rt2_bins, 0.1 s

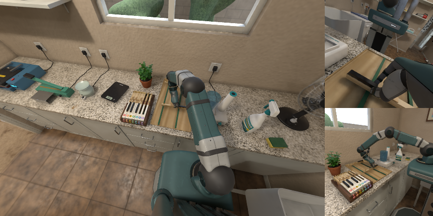R 526 150 45, -1 -33 -94, -100 4 0, 2, tips 15 33 124, 16 56 126, 7 43 74. Base. Head 10 56. Camera 10 185 757, 55 10 -83, 17 -98 0

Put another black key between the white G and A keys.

0 128 128 130 128 128 128 255 128 129 128 128 128 128 128 128 128 128 128 128 128 128
